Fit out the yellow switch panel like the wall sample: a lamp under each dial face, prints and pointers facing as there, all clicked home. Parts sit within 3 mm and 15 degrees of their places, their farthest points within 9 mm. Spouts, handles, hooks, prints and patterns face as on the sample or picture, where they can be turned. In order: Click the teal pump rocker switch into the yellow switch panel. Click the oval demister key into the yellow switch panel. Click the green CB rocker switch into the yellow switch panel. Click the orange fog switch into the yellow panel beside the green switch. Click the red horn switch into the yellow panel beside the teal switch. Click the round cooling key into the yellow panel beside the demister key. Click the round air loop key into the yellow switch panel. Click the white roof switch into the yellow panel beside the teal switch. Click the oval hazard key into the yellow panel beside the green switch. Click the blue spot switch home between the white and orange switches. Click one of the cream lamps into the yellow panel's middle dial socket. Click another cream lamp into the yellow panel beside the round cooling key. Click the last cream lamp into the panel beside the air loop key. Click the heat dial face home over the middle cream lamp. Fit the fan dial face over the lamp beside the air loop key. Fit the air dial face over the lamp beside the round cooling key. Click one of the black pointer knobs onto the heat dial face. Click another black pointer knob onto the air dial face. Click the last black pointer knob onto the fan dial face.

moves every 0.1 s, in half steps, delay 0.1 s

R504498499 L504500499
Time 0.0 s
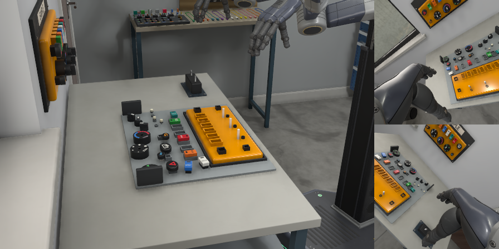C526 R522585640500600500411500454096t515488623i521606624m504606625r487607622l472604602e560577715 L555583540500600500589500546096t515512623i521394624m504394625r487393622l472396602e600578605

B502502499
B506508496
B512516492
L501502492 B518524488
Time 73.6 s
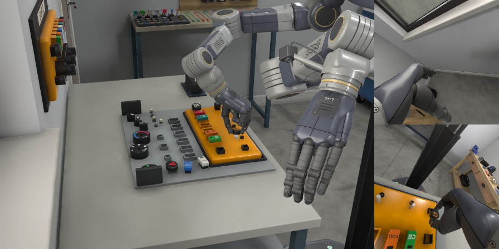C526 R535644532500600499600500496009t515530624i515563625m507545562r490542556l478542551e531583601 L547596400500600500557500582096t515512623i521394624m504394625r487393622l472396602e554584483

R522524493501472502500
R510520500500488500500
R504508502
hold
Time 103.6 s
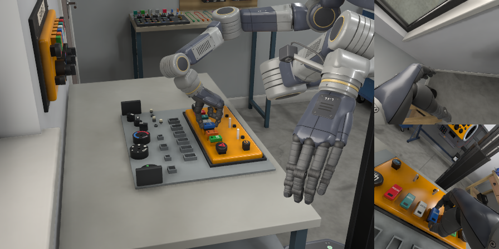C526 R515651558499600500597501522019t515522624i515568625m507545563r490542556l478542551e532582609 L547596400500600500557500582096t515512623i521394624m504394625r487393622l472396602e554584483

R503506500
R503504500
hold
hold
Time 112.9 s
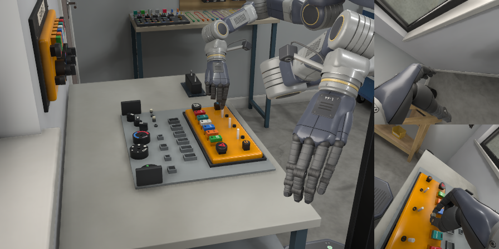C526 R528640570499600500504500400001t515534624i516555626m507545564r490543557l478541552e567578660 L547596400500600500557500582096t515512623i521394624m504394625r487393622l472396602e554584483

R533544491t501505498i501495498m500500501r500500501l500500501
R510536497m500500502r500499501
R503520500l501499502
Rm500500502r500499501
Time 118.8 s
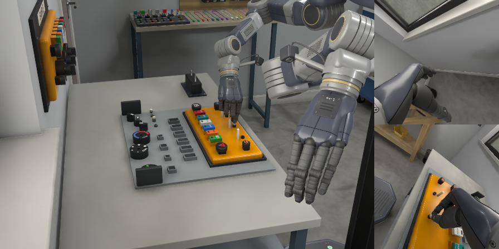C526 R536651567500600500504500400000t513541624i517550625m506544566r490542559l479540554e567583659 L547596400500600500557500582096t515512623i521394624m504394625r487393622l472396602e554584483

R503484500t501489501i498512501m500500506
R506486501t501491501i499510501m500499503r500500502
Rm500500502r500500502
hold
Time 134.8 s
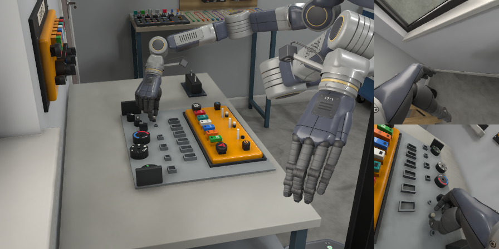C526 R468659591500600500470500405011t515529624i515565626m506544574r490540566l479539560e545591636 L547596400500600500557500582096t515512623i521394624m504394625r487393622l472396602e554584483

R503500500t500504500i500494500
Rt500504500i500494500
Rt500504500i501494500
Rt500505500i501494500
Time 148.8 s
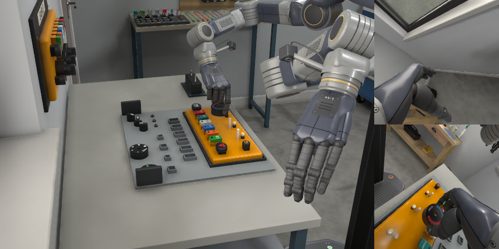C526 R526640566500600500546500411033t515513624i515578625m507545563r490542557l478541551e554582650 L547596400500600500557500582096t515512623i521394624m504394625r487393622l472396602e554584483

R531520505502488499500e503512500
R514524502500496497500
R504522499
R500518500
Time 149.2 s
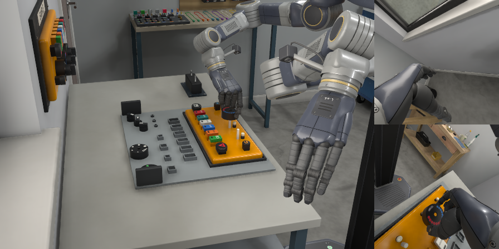C526 R532644567500600500554500416033t515513624i515578625m507545563r490542556l478542551e556585651 L547596400500600500557500582096t515512623i521394624m504394625r487393622l472396602e554584483

R503516500
R503508500
hold
hold
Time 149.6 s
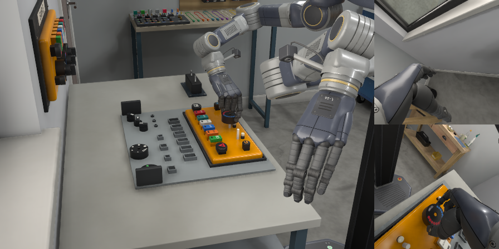C526 R532647567500600500553500415033t515513624i515578625m507545563r490542556l478542551e556587651 L547596400500600500557500582096t515512623i521394624m504394625r487393622l472396602e554584483

hold
R502504499
R503508500501502502500
R503510500
R502510499
R502512499
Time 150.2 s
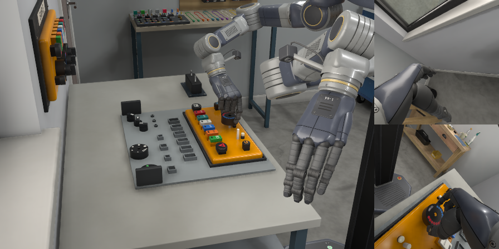C526 R532649567500600500553500415033t515513624i515578625m507545563r490542556l478542551e557587651 L547596400500600500557500582096t515512623i521394624m504394625r487393622l472396602e554584483

R503512500
R503510500
R503510500
R503510500
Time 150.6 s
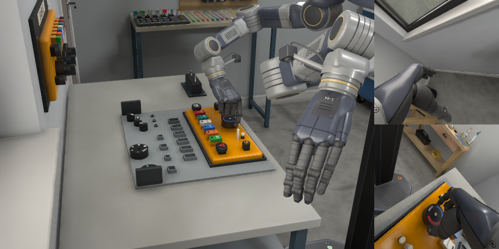C526 R532651567500600500553500415033t515513624i515578625m507545563r490542556l478542551e557589650 L547596400500600500557500582096t515512623i521394624m504394625r487393622l472396602e554584483

R502510499e494498495
Re495496496
R503500500
hold
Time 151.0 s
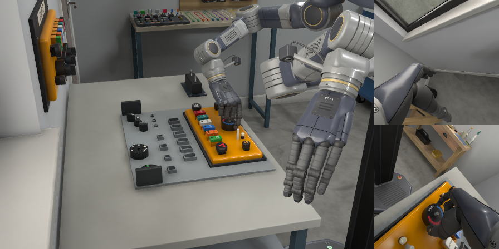C526 R532653566500600500553500415033t515513624i515578625m507545563r490542556l478542551e556589650 L547596400500600500557500582096t515512623i521394624m504394625r487393622l472396602e554584483

hold
R503504500t502525496i503475495r500501500
R503508500t503531493i504469492
R501514502t503532493i504468492
R501518502t503533492
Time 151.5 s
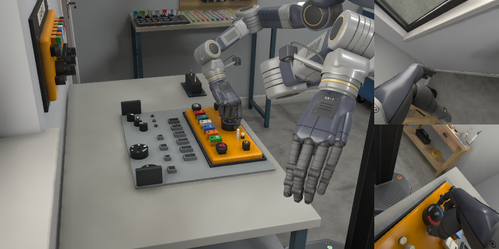C526 R532654566500600500553500415033t515513624i515578625m507545563r490543556l478542551e557589650 L547596400500600500557500582096t515512623i521394624m504394625r487393622l472396602e554584483

R501524502
R501530502
hold
hold
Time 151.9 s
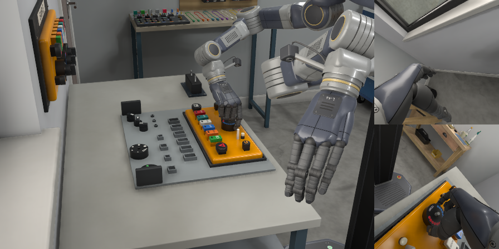C526 R532654566499600500552500415033t515513624i515577625m507545563r490543556l478542551e557590650 L547596400500600500557500582096t515512623i521394624m504394625r487393622l472396602e554584483

R500516503
R501506502
R501498502
R501494502
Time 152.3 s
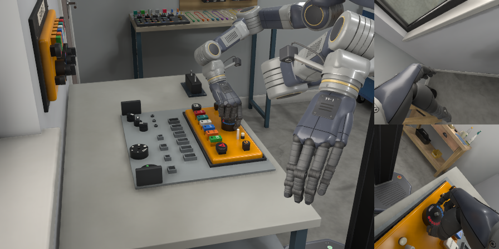C526 R532654566500600500553500415033t515513624i515577625m507545563r490543556l478542551e557590650 L547596400500600500557500582096t515512623i521394624m504394625r487393622l472396602e554584483

R501494502
R503494500500500500500
R503496500
hold
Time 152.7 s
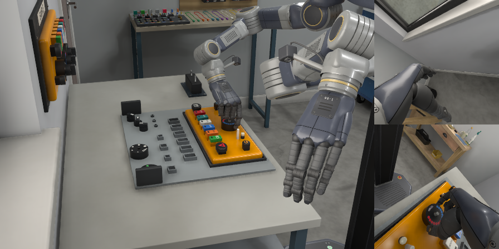C526 R532653566500600500553500415033t515513624i515578625m507545563r490543556l478542551e557590650 L547596400500600500557500582096t515512623i521394624m504394625r487393622l472396602e554584483

Rt502524496i503475495
R503498500t501508499i501491499
R503500500t500499500i500501500
Rt500498500i500502500
Rt500497500i500503500
Rt500497500i500504500
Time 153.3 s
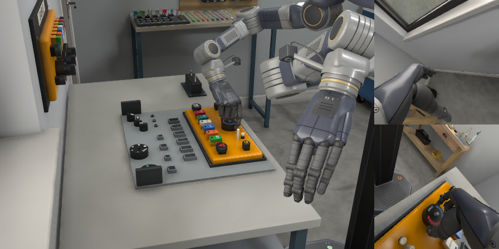C526 R532653566500600500553500415037t515511624i515580626m507545563r490543556l478542551e557590650 L547596400500600500557500582096t515512623i521394624m504394625r487393622l472396602e554584483

R501498502t500491500i500511500m500499505r500498503l500498504
R500484500t500490500i500511500m500498507r500498506l500499503e494486499
R495470496500504500500t500493500m500498507r500498506l501498505e492480499
R471464484500516500500m500500506r500500502l500500503e483482490
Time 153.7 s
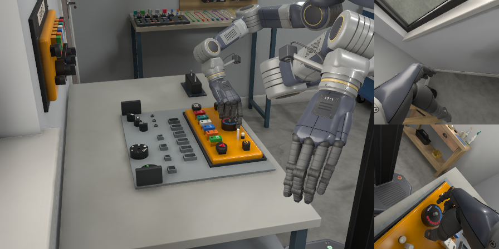C526 R532651567500600500552500415051t515501624i515591626m507543568r490541560l478541554e557589650 L547596400500600500557500582096t515512623i521394624m504394625r487393622l472396602e554584483

R442466471500528500500m500501504r500500502l500500503e473482480
R422478461500538500500t500501500m500501503r500500502l500500502
R411492456500544500500
R407500454498548501500r500500502l501500501e466500460
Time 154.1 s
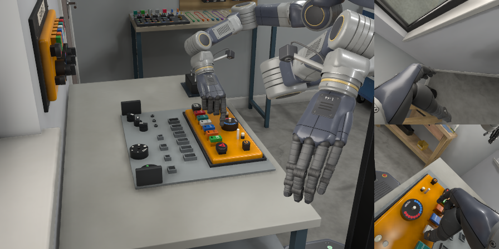C526 R518645560501600501531500405053t515500624i515593626m507543574r490541563l478540558e552585646 L547596400500600500557500582096t515512623i521394624m504394625r487393622l472396602e554584483

R405500455500548503500r500500502l501500501e463490456
R407500457501546502500e461488450
R407500457498546501500l500499501e463492446
R405500455500548503500e465492442
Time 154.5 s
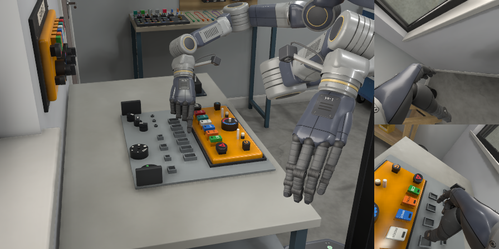C526 R496645549501600500495500400052t515501624i515593626m507543574r490541565l479540559e543584636 L547596400500600500557500582096t515512623i521394624m504394625r487393622l472396602e554584483

R405500455500548503500e466492436
R407500454500548503500e465486429
R408502456501546502500e468486419
R414514461500542503500e473502416
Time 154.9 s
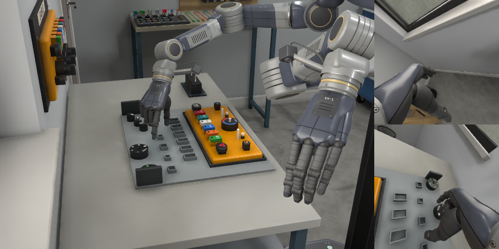C526 R475646539500600500460500408052t515501624i515593626m507543574r490541566l478539559e536581622 L547596400500600500557500582096t515512623i521394624m504394625r487393622l472396602e554584483

R428528466500536503500e484514420
R457536482501524502500e492520441
R484532495501510502500e500520470
R497520502e499512486
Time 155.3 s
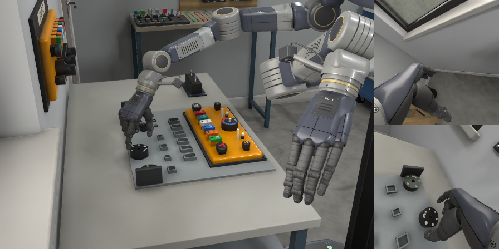C526 R461651533500600500440500420052t515501624i515593626m507543574r490541566l478539559e532582607 L547596400500600500557500582096t515512623i521394624m504394625r487393622l472396602e554584483

Re500506493
hold
hold
R503512500500502500500t500505500i500497500
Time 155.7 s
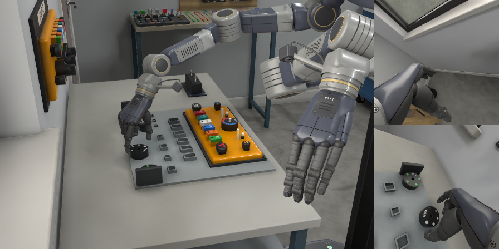C526 R461653533500600500440500420052t515501624i515593626m507543574r490541566l478539559e532584605 L547596400500600500557500582096t515512623i521394624m504394625r487393622l472396602e554584483

R502522499t500506500i500496500
R503524500t500506500i500496500
R502522503t500505500i500496500
R504512502t500505500i500496500
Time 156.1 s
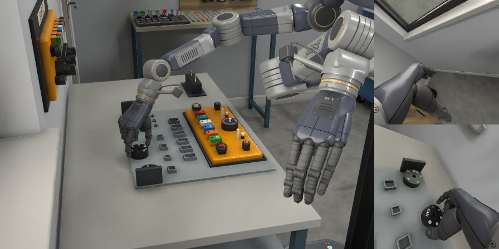C526 R461658533500600500440500420044t515507624i515588626m507543574r490541566l478539559e532586604 L547596400500600500557500582096t515512623i521394624m504394625r487393622l472396602e554584483

R503502500t500505500i500496500
Rt500504500i500496500
Rt500504500i500496500
Ri500496500
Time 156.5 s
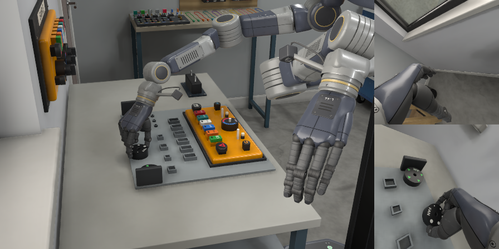C526 R461659533500600500440500420036t515512624i515583626m507543574r490541566l478539559e532587604 L547596400500600500557500582096t515512623i521394624m504394625r487393622l472396602e554584483

Rt500503500i500495500
Rt500502500i500497500
R504496502t501510499i501490499m500500498r500500498l500500499
R504484502t501518498i501483498m500500497r500500497l501500497
R504470502498500501500t501520497i501481497m500500497r500500497
R514448502498496501500t501522496i501479496m500500497r500500497l501501497
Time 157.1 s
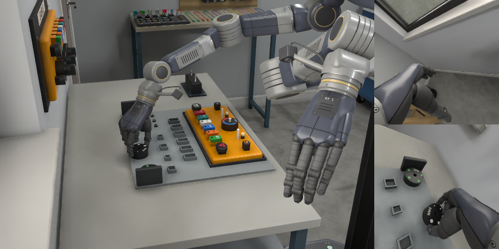C526 R461658533500600500440500420032t515515624i516580626m507544572r490541564l479539558e532587604 L547596400500600500557500582096t515512623i521394624m504394625r487393622l472396602e554584483

R529432506500492500500i502479496m500500497r500500497e499458533
R553434511500488500500m500500497r500500497l500500498e504454549
R573446516500482500500m500500497r500500497l500500498e511462559
R587462518500478500500e516476563
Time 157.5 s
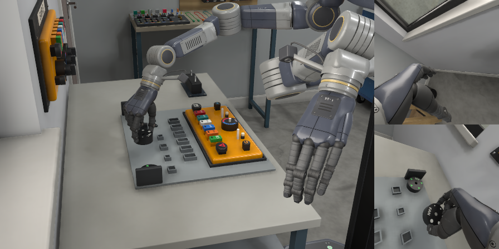C526 R467645534499600500444499417032t515515624i515580625m507544568r490540560l479540555e532578613 L547596400500600500557500582096t515512623i521394624m504394625r487393622l472396602e554584483

R595478518500476500500m500500497r500501498l500501498e521486559
R597492518500474497500e523492555
R597494518500474497500
R600502518500474497500m500501498r499501498l500501499
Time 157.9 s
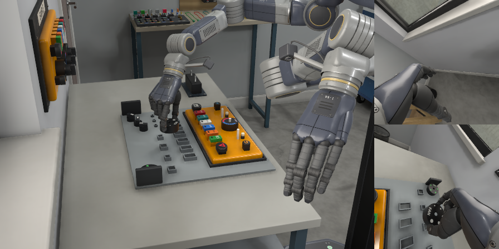C526 R487639538499600500460499408032t515515624i515580625m507544565r490541558l479541552e537573627 L547595400500600500557500582096t515512623i521394624m504394625r487393622l472396602e554584483

R597498518500474500500e526500546
R597500518500474500500e525496541
R597500518499476498500e524500537
R596500516500476497500
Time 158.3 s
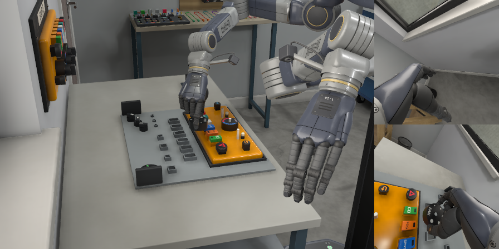C526 R509640542499600500479500402032t515515624i515580625m507545563r490542556l478542551e543572638 L547596400500600500557500582096t515512623i521394624m504394625r487393622l472396602e554584483

R595498518502474499500
R589500517500476500500e523504528
R578504515500480500500e518500521
R551512509500486500500
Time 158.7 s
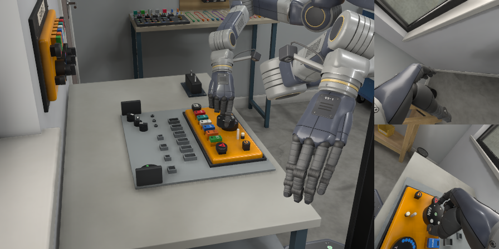C526 R529640546499600500497500400032t515515624i515580625m507545563r490542556l478542551e549573645 L547596400500600500557500582096t515512623i521394624m504394625r487393622l472396602e554584483

R528520504
R511522502500498497500
R503522500
R502520499
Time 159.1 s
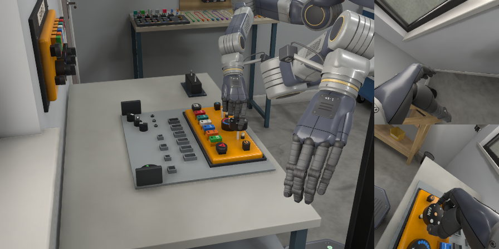C526 R537644547500600500504500400032t515515624i515580625m507545563r490542556l478542551e550575647 L547596400500600500557500582096t515512623i521394624m504394625r487393622l472396602e554584483

R503514500
R501508502
hold
hold
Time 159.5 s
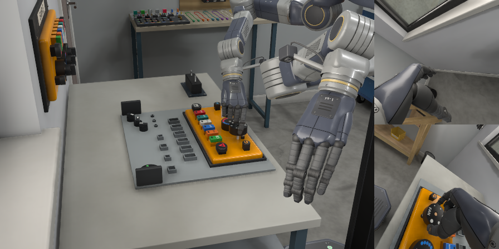C526 R537647547500600500504500400032t515515624i515580625m507545563r490542556l478542551e550577646 L547596400500600500557500582096t515512623i521394624m504394625r487393622l472396602e554584483

hold
R503502500500498500500
R504506502502496499500
R504508502
R503510500
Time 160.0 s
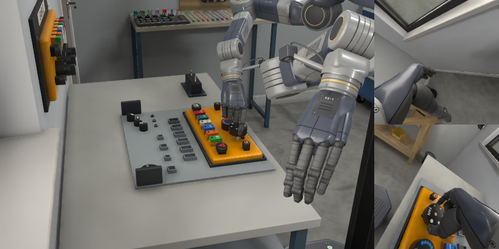C526 R537648547501600500506500400032t515515624i515580625m507545563r490542556l478542551e550578646 L547596400500600500557500582096t515512623i521394624m504394625r487393622l472396602e554584483

R503510500
R503510500e496502495
R501510502e496502495
R501510502e498504497
